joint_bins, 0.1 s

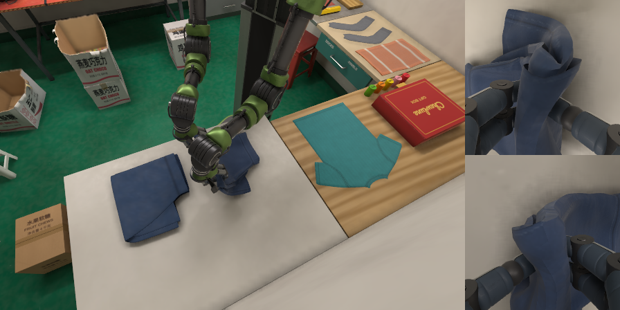R joints -36 19 83 -10 -95 -120, 446 93 97, -43 20 -88, -80 37 47, 4, tips 0 -9 142, 12 12 145, -12 12 145. L joints 2 15 87 5 -92 154, 523 256 96, -42 20 -88, 80 -37 -47, 3, tips 0 8 141, 12 -13 145, -12 -12 145. Torso joints 678. Base. Camera 777 482 865, -41 -28 -87, -63 77 5

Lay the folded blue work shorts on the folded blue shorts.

129 128 127 128 129 127 0 128 128 128 128 128 128 128 128 128 128 129 126 128 128 128 0 128 128 128 128 128 128 128 128 128 128 132 126 128
